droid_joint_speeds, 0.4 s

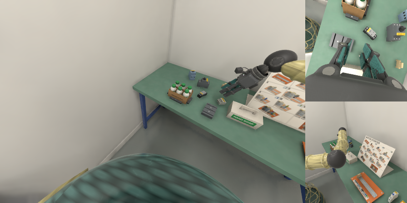R joints 110 62 78 111 111 69 -27, 708 -239 157, 13 41 -90, 95 -30 0, 35. Torso joints 469. Base. Camera 126 25 558, 65 22 -73, 33 -95 0

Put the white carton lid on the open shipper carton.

[0.01, 0.36, 0.03, -0.03, 0.05, 0.23, -0.38, 0.69, 0.000, 0.000, 0.000, 0.000]
